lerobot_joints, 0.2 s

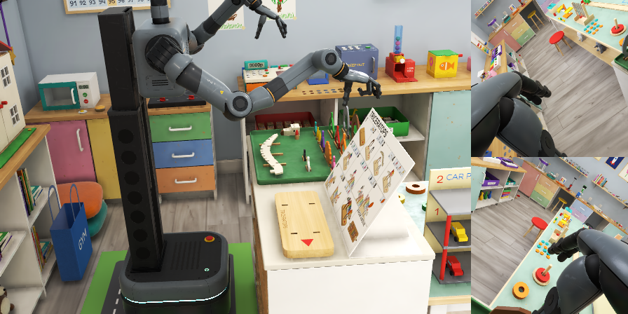R joints 46 14 -19 75 15 -65 27, 764 -101 206, 20 13 -97, 97 8 21, 96, tips 17 -13 122, 29 106 123, 6 107 125, -13 41 66. L joints 4 67 27 132 70 -97 30, 467 386 358, 0 0 -100, -100 0 0, 96, tips 17 13 122, 29 -106 123, 6 -107 125, -18 -107 121. Torso joints 635. Base. Camera 344 -1961 814, -2 92 -40, 100 0 -6
{"right_j1.pos": 46.4, "right_j2.pos": 13.6, "right_j3.pos": -19.1, "right_j4.pos": 75.3, "right_j5.pos": 14.9, "right_j6.pos": -65.2, "right_j7.pos": 27.2, "right_grip.pos": 100, "right_thumb_x.pos": 16.9, "right_thumb_y.pos": -12.9, "right_thumb_z.pos": 121.9, "right_index_x.pos": 29.1, "right_index_y.pos": 106.0, "right_index_z.pos": 123.5, "right_middle_x.pos": 5.6, "right_middle_y.pos": 107.1, "right_middle_z.pos": 124.6, "right_ring_x.pos": -13.1, "right_ring_y.pos": 40.5, "right_ring_z.pos": 66.4, "left_j1.pos": 3.7, "left_j2.pos": 67.0, "left_j3.pos": 27.2, "left_j4.pos": 131.7, "left_j5.pos": 69.8, "left_j6.pos": -96.8, "left_j7.pos": 29.7, "left_grip.pos": 100, "left_thumb_x.pos": 16.9, "left_thumb_y.pos": 12.7, "left_thumb_z.pos": 121.9, "left_index_x.pos": 29.1, "left_index_y.pos": -106.0, "left_index_z.pos": 123.5, "left_middle_x.pos": 5.6, "left_middle_y.pos": -107.0, "left_middle_z.pos": 124.6, "left_ring_x.pos": -18.0, "left_ring_y.pos": -107.0, "left_ring_z.pos": 121.0, "t1.pos": 635.3, "forward.pos": 0.0, "left.pos": 0.0, "turn_left.pos": 0.0}

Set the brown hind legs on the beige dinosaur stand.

{"right_j1.pos": 44.9, "right_j2.pos": 13.3, "right_j3.pos": -17.1, "right_j4.pos": 75.2, "right_j5.pos": 16.8, "right_j6.pos": -69.0, "right_j7.pos": 29.1, "right_grip.pos": 100, "right_thumb_x.pos": 16.8, "right_thumb_y.pos": -12.7, "right_thumb_z.pos": 121.9, "right_index_x.pos": 29.1, "right_index_y.pos": 105.9, "right_index_z.pos": 123.5, "right_middle_x.pos": 5.6, "right_middle_y.pos": 107.0, "right_middle_z.pos": 124.6, "right_ring_x.pos": -12.9, "right_ring_y.pos": 40.6, "right_ring_z.pos": 66.3, "left_j1.pos": 3.7, "left_j2.pos": 67.0, "left_j3.pos": 27.1, "left_j4.pos": 131.7, "left_j5.pos": 69.7, "left_j6.pos": -96.8, "left_j7.pos": 29.8, "left_grip.pos": 100, "left_thumb_x.pos": 16.9, "left_thumb_y.pos": 12.7, "left_thumb_z.pos": 121.9, "left_index_x.pos": 29.1, "left_index_y.pos": -106.0, "left_index_z.pos": 123.5, "left_middle_x.pos": 5.6, "left_middle_y.pos": -107.0, "left_middle_z.pos": 124.6, "left_ring_x.pos": -18.0, "left_ring_y.pos": -107.0, "left_ring_z.pos": 121.0, "t1.pos": 635.2, "forward.pos": 0.0, "left.pos": 0.0, "turn_left.pos": 0.0}
